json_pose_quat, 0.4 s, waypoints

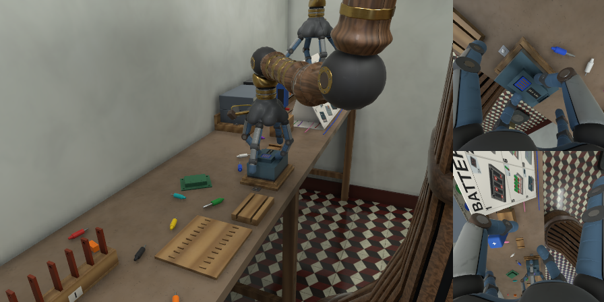R 400 -549 279, 0 0 -100, -63 78 0, 63, tips 0 -42 173, 143 0 160, 0 41 173, -145 0 159. L 416 -108 82, -1 -1 -100, 100 1 -1, 43, tips 0 29 176, 116 0 177, 0 -33 176, -116 0 177. Base. Camera 35 820 513, 46 -80 -39, -88 -47 -5
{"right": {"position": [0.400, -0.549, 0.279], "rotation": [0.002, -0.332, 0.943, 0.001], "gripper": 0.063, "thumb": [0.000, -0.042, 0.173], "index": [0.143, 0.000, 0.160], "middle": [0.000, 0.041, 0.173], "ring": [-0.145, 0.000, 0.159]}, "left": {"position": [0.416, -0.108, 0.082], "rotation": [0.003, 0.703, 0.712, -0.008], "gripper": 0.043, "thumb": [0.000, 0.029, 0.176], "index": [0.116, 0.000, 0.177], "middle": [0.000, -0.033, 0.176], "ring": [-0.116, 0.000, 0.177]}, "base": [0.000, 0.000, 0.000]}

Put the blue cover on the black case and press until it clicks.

{"right": {"position": [0.401, -0.549, 0.279], "gripper": 0.064, "index": [0.145, 0.000, 0.158], "middle": [0.000, 0.042, 0.173], "ring": [-0.146, 0.000, 0.157]}, "left": {"position": [0.414, -0.107, 0.078], "rotation": [0.000, 0.703, 0.711, -0.010], "gripper": 0.028, "thumb": [0.000, -0.001, 0.158], "index": [0.117, 0.000, 0.177], "middle": [-0.001, 0.014, 0.146], "ring": [-0.117, 0.000, 0.176]}, "base": [0.001, 0.000, -0.001]}
